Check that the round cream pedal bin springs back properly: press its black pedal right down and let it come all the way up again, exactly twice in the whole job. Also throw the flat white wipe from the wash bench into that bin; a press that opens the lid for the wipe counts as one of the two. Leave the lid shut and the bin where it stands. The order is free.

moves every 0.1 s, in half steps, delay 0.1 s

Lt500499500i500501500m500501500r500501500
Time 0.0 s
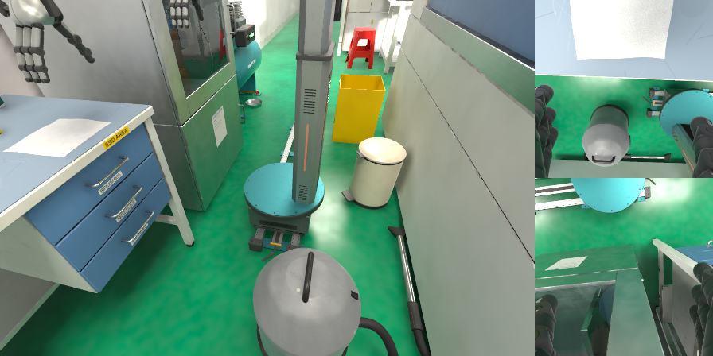C539 R431527515500600500473500404126t500425645i523574647m500574647r477574647e439488598 L376535411500600500527500596126t500576645i523426647m500426647r477426647e446466367

R501512494500504500500e498498499 L490508502500496500500t500494500i500506500m500506500r500506500
R501530485499510502500e495492497 L473520504500490500500t500488500i500512500m500512500r500512500
R501552476496518503500e501506489 L453536507500486500500t500489500i500511500m500511500r500511500
R503570468495524502500 L436548509500480500500t500491500i500511500m500511500r500511500
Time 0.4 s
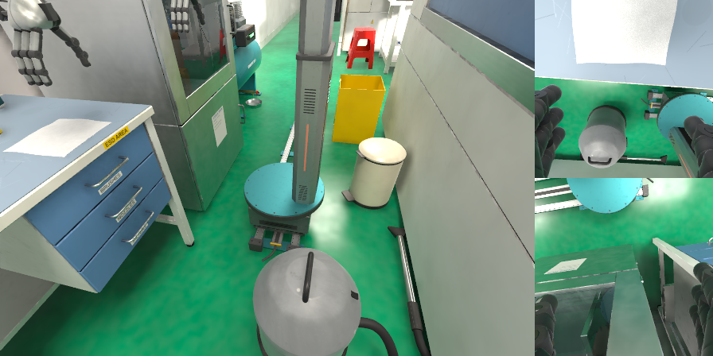C539 R431532513499600500467499406126t500425645i523574647m500574647r477574647e438487598 L372538412500600500523500597114t500567645i523435647m500435647r477435647e444470369

R504582462495526502500 L428554512500476500500t500493500i500511500m500511500r500511500
R505586460494528503500 L424556512499474502500t500494500i500511500m500511500r500511500
R507584461494528503500 L426556511499476502500t500494500i500511500m500511500r500511500
R508580463495526504500 L431552511497476501500t500493500i500511500m500511500r500511500
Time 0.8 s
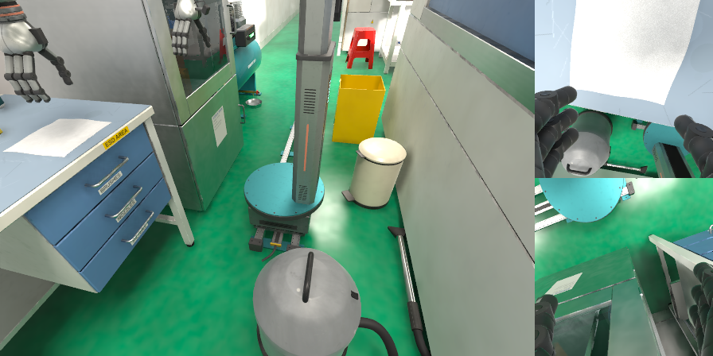C539 R432550504498600497449496414126t500425645i523574647m500574647r477574647e443496592 L356550414501600501505499600093t500559646i523449647m500449647r477449647e435484381

R508566468495522504500 L443544510496480503500t500492499i500511500m500511500r500511500
R505548478496516503500 L458532507498486504500t500491499i500511500m500512500r500512500
R502528488496510503500 L476518503t500490500i500510500m500510500r500510500
L493506501499498502500t500490500i500505500m500505500r500505500
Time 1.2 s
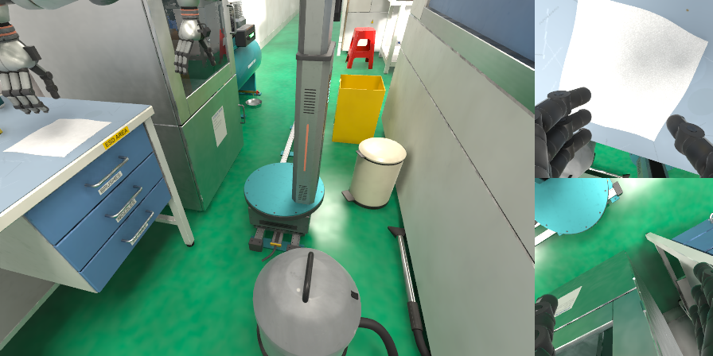C539 R433563498495600495437493423126t500425645i523574647m500574647r477574647e449504586 L345559416501600500492500600070t500550645i523462647m500462647r477462647e425489393

R501502498 Lt500490500i500504500m500503500r500503500
Lt500490500
Lt500498499i500503499m500503499r500503499
L498502499t500490499i500507499m500507499r500507499
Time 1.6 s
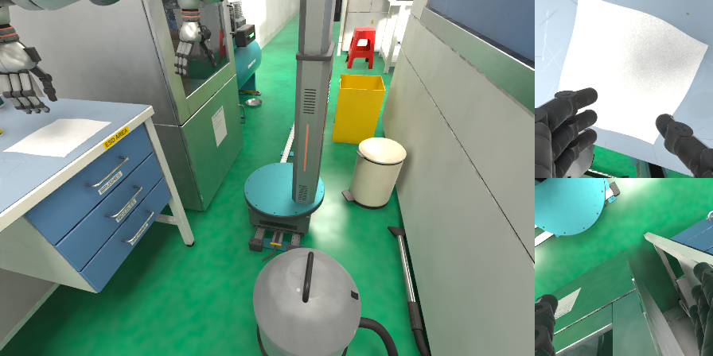C539 R433563498494600494436492424126t500425645i523574647m500574647r477574647e450505586 L345559416500600500491500600056t500540645i523467647m500466647r477466647e424489394

L497514501t500497500i500499500m500501500r500501500
L495530502t500495500i500501500m500501500r500501500
L493548501t500499500i500497500m500497500r500497500
L492560503i500498500
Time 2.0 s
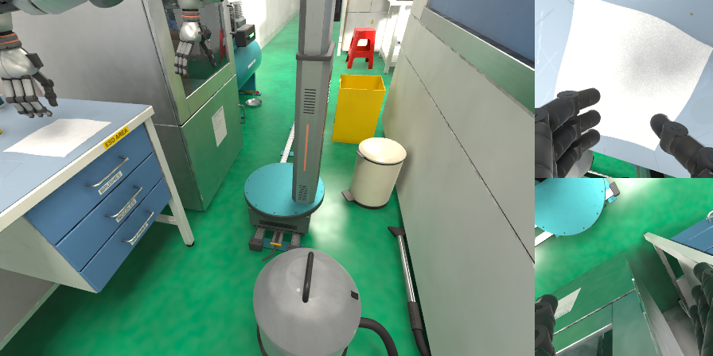C539 R433563498494600494436492424126t500425645i523574647m500574647r477574647e450505586 L344564416500600500492500600048t500535645i523469646m500469646r477469646e424490396

L492558503
L495550502e495520527
L499540502e500518522
L500534500
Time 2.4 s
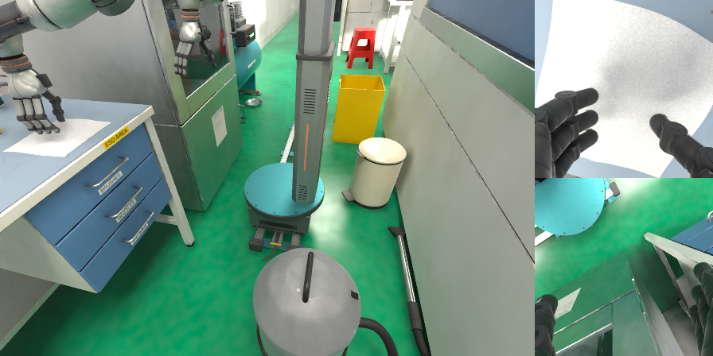C539 R433564498494600494436492424126t500425645i523574647m500574647r477574647e450505586 L343576417501600500491500600050t500535645i523467646m500467646r477467646e421494402

L500522500
hold
hold
L500500500
L500506500
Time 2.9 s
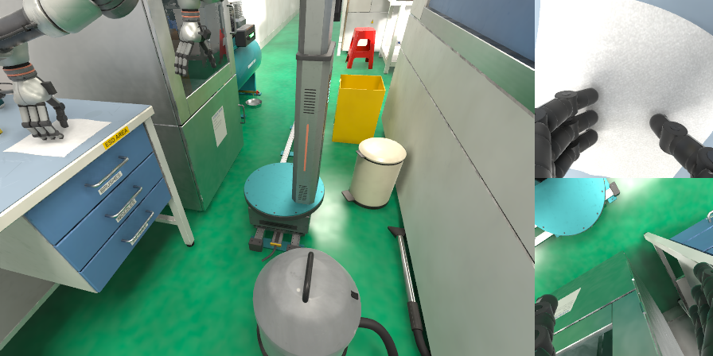C539 R433564498494600494436492424126t500425645i523574647m500574647r477574647e450505586 L343580417500600500491500600050t500535645i523467646m500467646r477467646e421496405

L500512500
L500514500
L500514500
R500500500 L500516500
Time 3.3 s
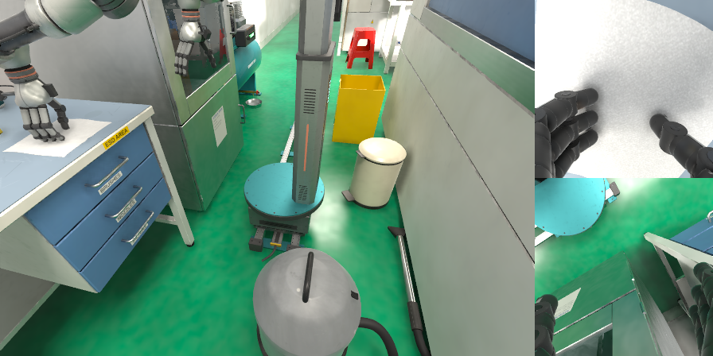C539 R433563498494600494436492424126t500425645i523574647m500574647r477574647e450505586 L343581416500600500491500600050t500535645i523467646m500467646r477467646e421496406

L500514500m500500501r500500501
Li500500501
hold
hold
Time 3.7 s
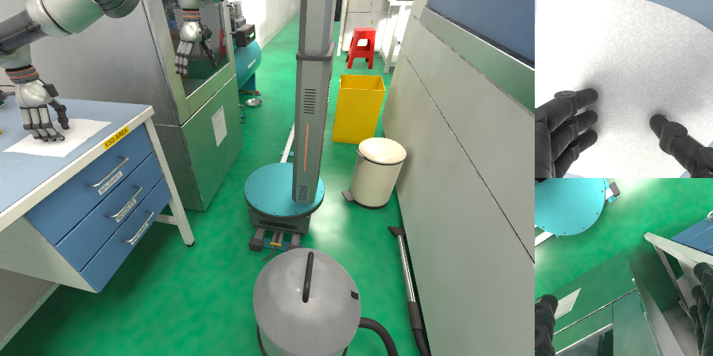C539 R433563498494600494436492424126t500425645i523574647m500574647r477574647e450505586 L343581417500600499491500600050t500534645i523467646m500467646r477467646e420496406

L500512500t500497500i500504500m500504500r500504500
Lt500496500i500505500m500505500r500505500
L500510500t500495500
Li500505500m500505500r500505500
Lt500496500i500505500m500505500r500505500
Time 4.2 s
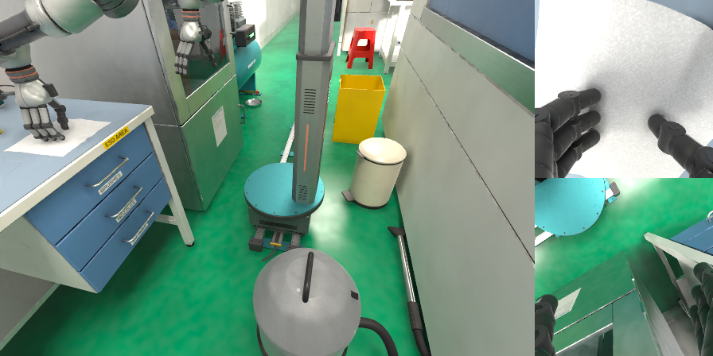C539 R433563498494600494436492424126t500425645i523574647m500574647r477574647e450505586 L342581417500600499491501600044t500532645i523470646m500470646r477470646e420496406

Lt500496500i500505500m500505500r500505500
Lt500496500i500505500m500505500r500505500
Lt500496500i500505500m500504500r500504500
Lt500496500i500504500m500504500r500504500
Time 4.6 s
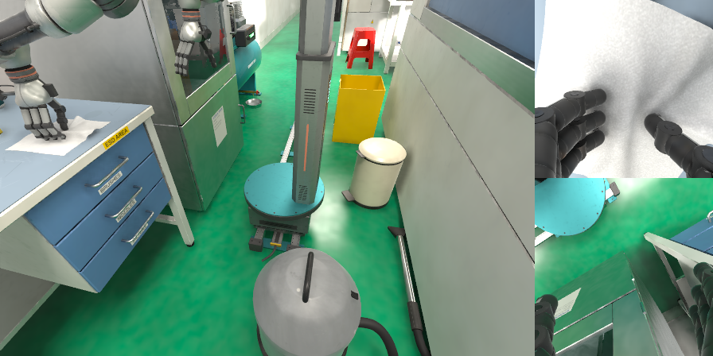C539 R433563498494600494436492424126t500425645i523574647m500574647r477574647e450505586 L342581417500600500492500600036t500529645i523475646m500475646r477475646e420496406

Lt500496500i500504500m500504500r500504500
Lt500496500i500504500m500504500r500504500
Lt500496500i500504500m500504500r500504500
Lt500496501i500504501m500504501r500504501
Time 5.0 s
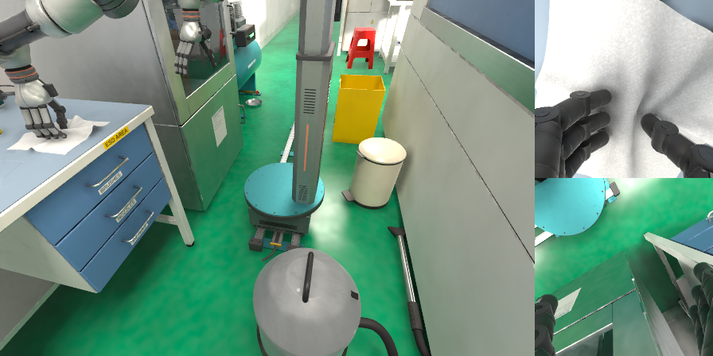C539 R433563498494600494436492424126t500425645i523574647m500574647r477574647e450505586 L342581417500600500492500600028t500525645i523480646m500480646r477480646e420496406

Lt500496501i500504501m500504501r500504501
Lt500496500i500504500m500504500r500504500
Lt500495500i500505500m500505500r500505500
Lt500495500i500505500m500505500r500505500
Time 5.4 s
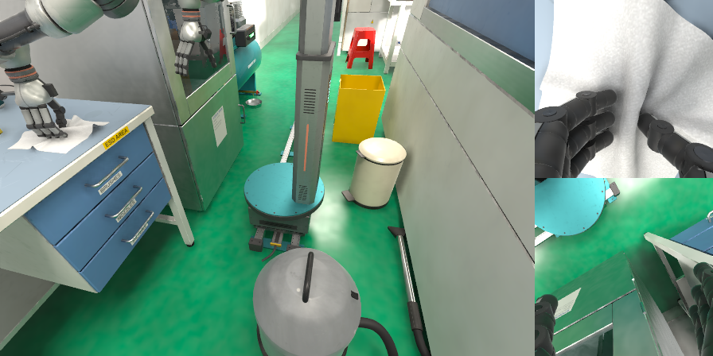C539 R433563498494600494436492424126t500425645i523574647m500574647r477574647e450505586 L342581417500600500492500600020t500522645i523485647m500484647r477484647e420496406

Lt500495500i500505500m500505500r500504500
Lt500495500i500505500m500505500r500505500
L501508498t500495500i500505500m500505500r500505500
Lt500495500i500505500m500505500
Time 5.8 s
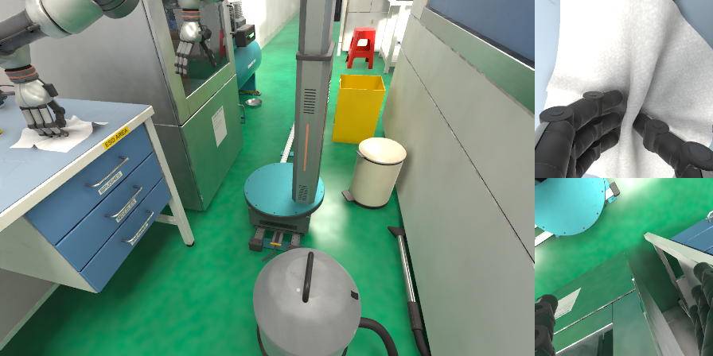C539 R433563498494600494436492424126t500425645i523574647m500574647r477574647e450505586 L342581417500600500492500600009t500517645i523491646m500490646r477489646e420496406

L501510498t500496500i500505500m500505500r500504500
Lt500496500i500505500m500505500r500504500
L503508499t500496500i500504500m500505500r500504500
Lt500501500i500503500m500501500r500505500
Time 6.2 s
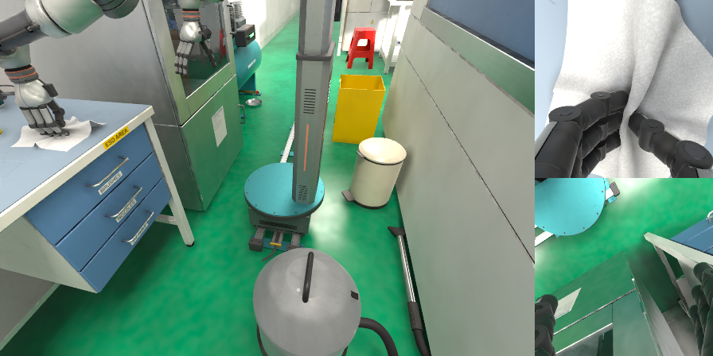C539 R433563498494600494436492424126t500425645i523574647m500574647r477574647e450505586 L342581417500600500492500600000t500513645i523497647m500495647r477495646e420496406

Lt500498499i500501500m500502499r500501500
Lt500487494i500506497m500508496r500505497
Lt500478489i500510495m500513495r500509495
Lt500473485i500512493m500516493r500511494
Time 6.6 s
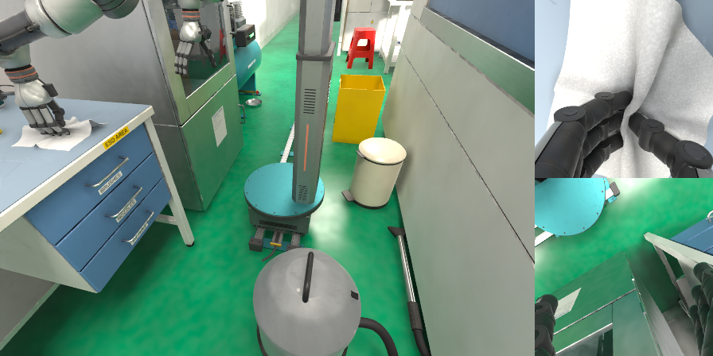C539 R433563498494600494436492424126t500425645i523574647m500574647r477574647e450505586 L342581417500600500491500600000t500512645i523500646m500495647r477498646e421496405

L501510498
Li500504498
hold
hold
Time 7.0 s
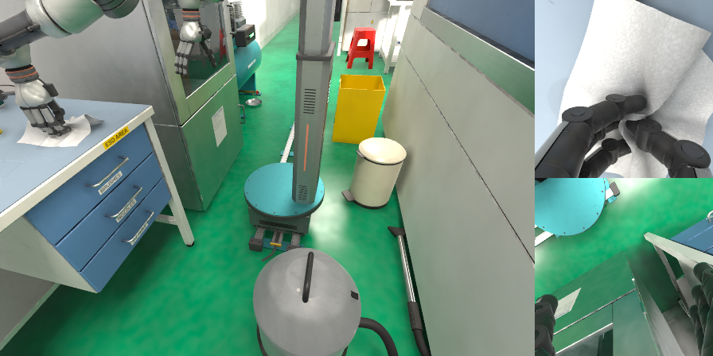C539 R433563498494600494436492424126t500425645i523574647m500574647r477574647e450505586 L342581417500600500492500600000t500510644i523511640m500493647r477508640e420496406

R496508498498502499500 L502486496
R496518498497506501500 L502462496
R499524497496508503500 L500436500m500521491
R499528497494510503500 L504420502500498500500t500483489
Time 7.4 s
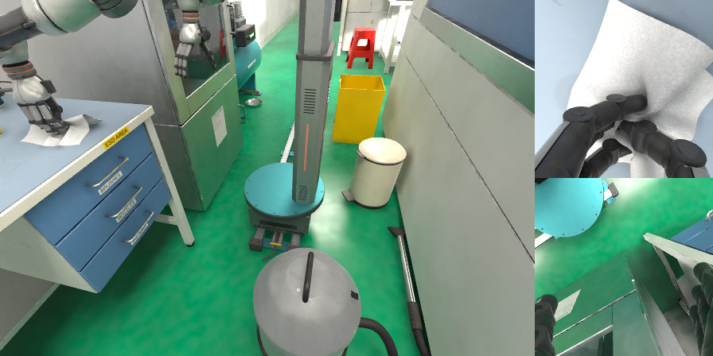C539 R432565498494600493434491425126t500425645i523574647m500574647r477574647e451506586 L343577417500600500492500600000t500503641i523511640m500489649r477509640e421495403

R499536497493514505500 L512418511500496500500t500485491i500501500m500524489
R497542496492516507500e522518505 L523424521501494503500r500501500
R496544495492516507500 L540442539501488503500e534498466
R497544496490516506500 L557462555502482505500
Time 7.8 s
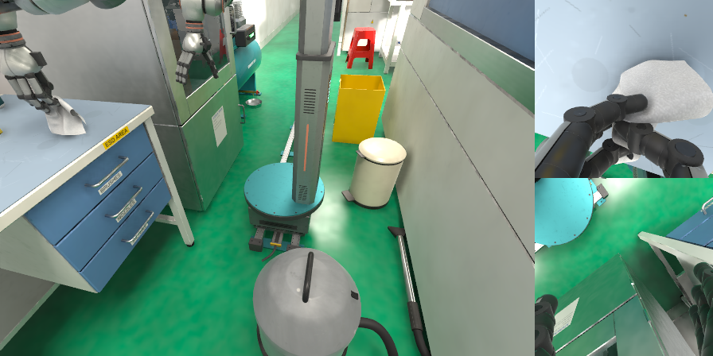C539 R432573497490599489428485432126t500425645i523574647m500574647r477574647e455510587 L345560419498600500489500599000t500500640i523512640m500488650r477509640e425490394

R497544496490518506500 L569482566502478505500
R497544496492518507500 L575494571502478505500
R497546496491516509500 L575500573501478507500
R497546496489516508500 L573502572502478505500i500501500e534526500
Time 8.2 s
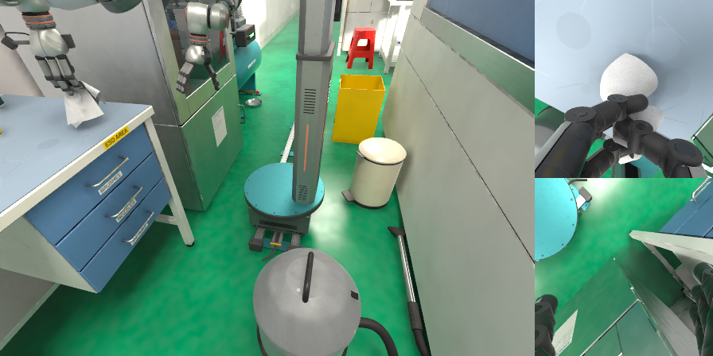C539 R431583496484597485420478444126t500425645i523574647m500574647r477574647e462515587 L359555433493600499474499597000t500500640i523512640m500488650r477510640e434492389

R497544496490518506500 L573502572502476505500
R496544495492518507500 L574500570501476507500
R497544494492516507500 L575500571501478507500
R498544495490516506500e527516492 L575502571501478507500m500525489
